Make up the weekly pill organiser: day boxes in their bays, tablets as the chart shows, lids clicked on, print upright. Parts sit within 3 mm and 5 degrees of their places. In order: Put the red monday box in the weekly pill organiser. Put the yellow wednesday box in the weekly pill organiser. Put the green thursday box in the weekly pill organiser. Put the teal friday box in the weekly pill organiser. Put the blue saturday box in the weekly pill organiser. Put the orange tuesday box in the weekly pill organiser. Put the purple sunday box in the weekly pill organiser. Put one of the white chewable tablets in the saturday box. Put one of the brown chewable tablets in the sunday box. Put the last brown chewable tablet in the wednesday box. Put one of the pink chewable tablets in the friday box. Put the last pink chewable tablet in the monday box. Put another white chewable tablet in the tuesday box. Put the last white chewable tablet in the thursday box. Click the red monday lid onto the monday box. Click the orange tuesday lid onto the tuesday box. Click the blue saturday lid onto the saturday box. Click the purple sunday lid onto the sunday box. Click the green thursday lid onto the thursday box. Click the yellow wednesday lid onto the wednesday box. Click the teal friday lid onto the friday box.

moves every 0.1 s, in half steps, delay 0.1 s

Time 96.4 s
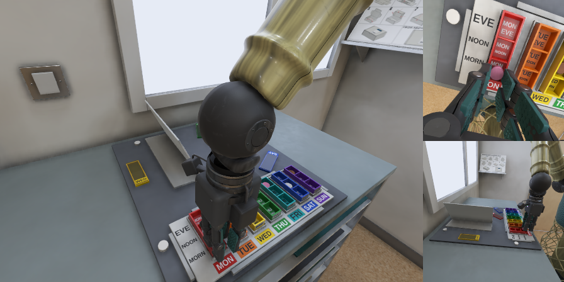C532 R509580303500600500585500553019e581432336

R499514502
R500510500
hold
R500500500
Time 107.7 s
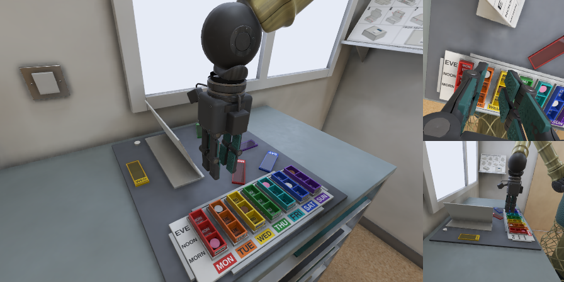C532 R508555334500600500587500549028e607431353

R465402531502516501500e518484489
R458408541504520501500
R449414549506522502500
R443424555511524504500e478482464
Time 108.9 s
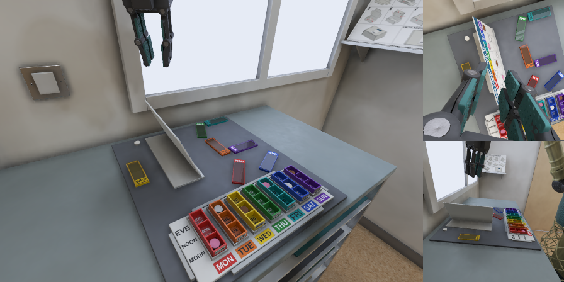C532 R470516373503595530600500490028e578431332

R425540573524532497500e386578475
R430556568518530497500e395592488
R439570563513528498500e403602501
R447586555509524499500e417606512
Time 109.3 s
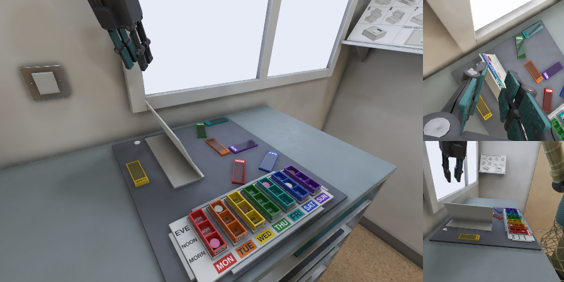C532 R455525389515590540594499466028e555451330

R457596545504520499500e432604516
R470604530502514501500e449588516
R479610521502508501500e462578513
R489610509502504501500e476560511
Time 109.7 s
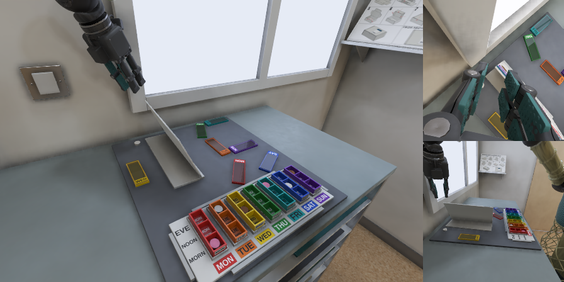C532 R446546398521589539589499454028e543471333

R497614503e482548511
R499612502e485544508
R499644502497498503500e484554516
R496614511e493538515
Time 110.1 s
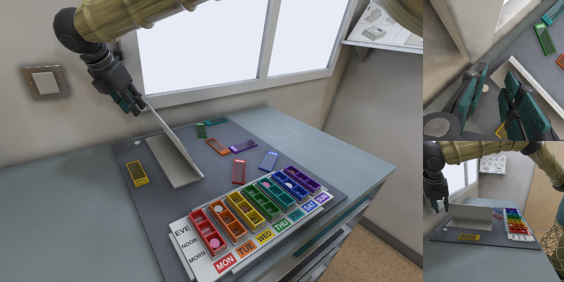C532 R445569397523588541588499453028e538483335

R500556500
R503516490
R502506492
hold
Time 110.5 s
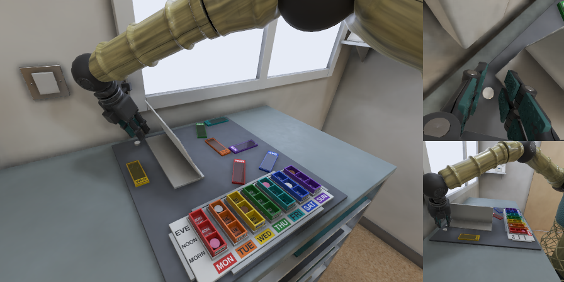C532 R445580398521589540588500453028e538486336

hold
hold
R499496497
R497506501
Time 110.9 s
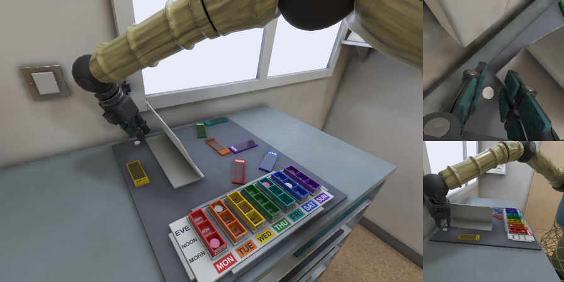C532 R445581398521589540588500453028e538485336

R499518502
R502522501
R500520500
R500514500
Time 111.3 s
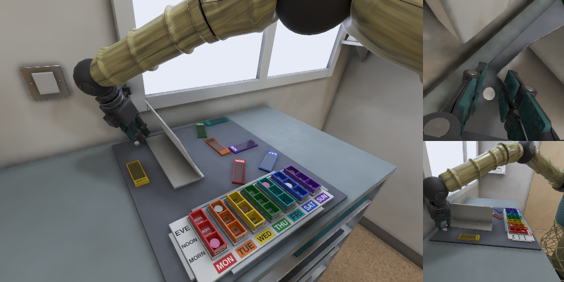C532 R445585399521589540588500453028e537488336

hold
hold
hold
R501500498500500500487
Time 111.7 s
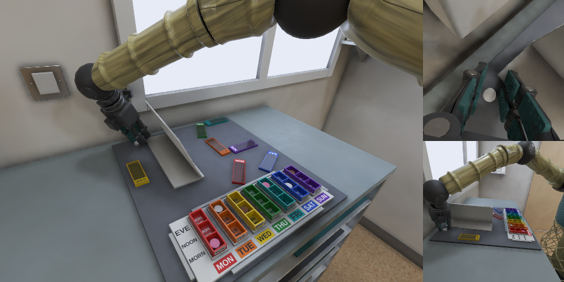C532 R445586399521589540588500453028e537488336

hold
hold
hold
hold
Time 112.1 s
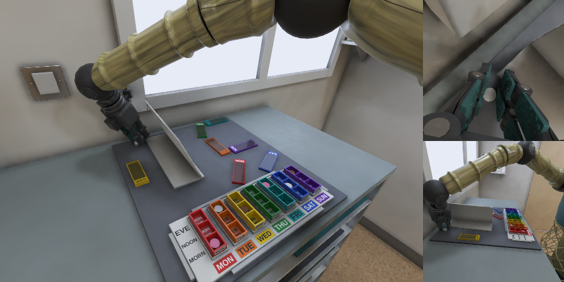C532 R445586399521589540588500453019e537488336

R500500500500500500496
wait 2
R500476500
R499450497
R499422491500498500500e516456495
R499404483500494500500e522440490
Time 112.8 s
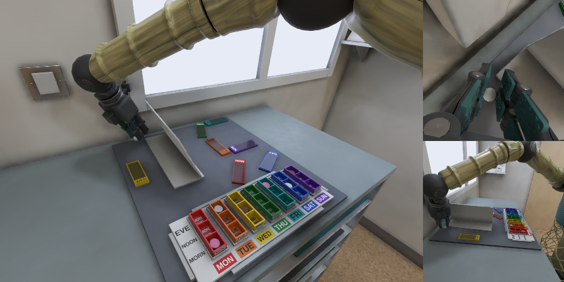C532 R445577398521589540589500454019e538483335

R502396473500488500500e526426483
R506398462500482500500e532416479
R514404448501476498500e541406475
R524418438501472498500
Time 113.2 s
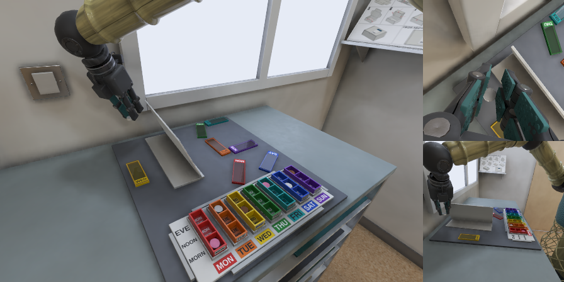C532 R446555390515589543594500466019e546464331

R537434428498468499500
R551448424498466499500
R564462424498466499500e578402478
R575476427498470499500e581412483
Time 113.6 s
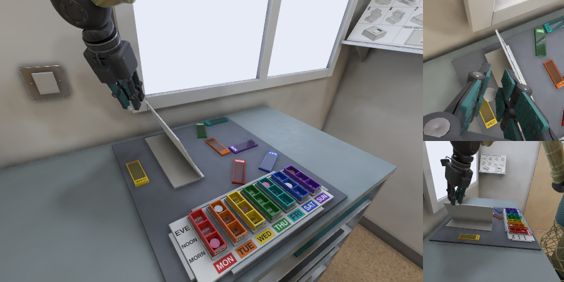C532 R457543374504589546600501491019e561441324

R582486431498472499500e583420484
R585494434499472497500e580432485
R589502438499474497500e578440487
R591508443498476499500e574444485
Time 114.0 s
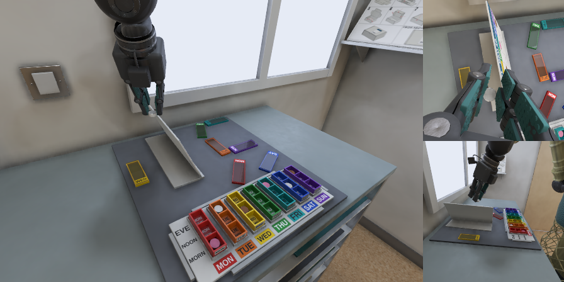C532 R475541359494589546599500513019e578425319

R593512445498478499500e572450485
R594516448499480497500e567458485
R593522450499480497500e564464482
R595526452499480497500e559466479
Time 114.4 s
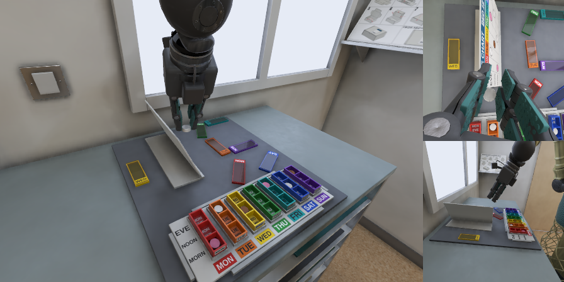C532 R495545347486589544596500529019e593415314

R594530454501482498500e551470476
R593532456500484500500
R593538458498484499500
R590542461499484497500e524480457
